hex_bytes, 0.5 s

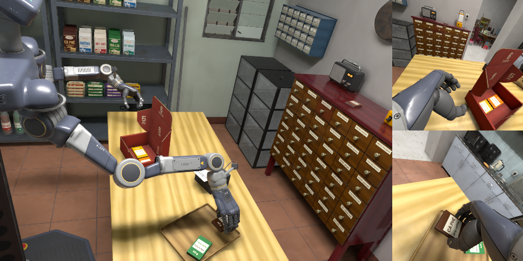R 236 836 770, 0 100 0, 63 0 -78, 50, tips 15 11 125, 21 77 125, 4 77 126, -12 77 122, -27 90 109. L -222 727 1384, 30 64 -71, -92 0 -39, 45, tips 15 -17 124, 21 -76 125, 4 -77 125, -13 -77 122, -27 -79 109. Base. Camera 1727, 8 51 86, 99 -15 0

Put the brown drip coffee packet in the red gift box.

7986C478E8007FB6AEA0E800800800800800800800800800800800800800800800800800800800800800885800800800800800800800800800800800800800800800800800800
